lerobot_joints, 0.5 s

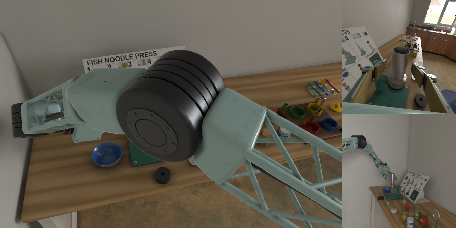R joints -47 70 56 -53 102 -43, 804 445 206, 21 -91 -35, -97 -22 0, 88. Torso joints 159. Camera 214 533 802, 68 -21 -70, -26 -97 3
{"j1.pos": -47.0, "j2.pos": 70.0, "j3.pos": 56.4, "j4.pos": -52.7, "j5.pos": 102.4, "j6.pos": -42.9, "grip.pos": 50, "t1.pos": 158.7}

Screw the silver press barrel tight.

{"j1.pos": -45.8, "j2.pos": 62.8, "j3.pos": 60.9, "j4.pos": -46.6, "j5.pos": 95.7, "j6.pos": -57.4, "grip.pos": 50, "t1.pos": 158.8}
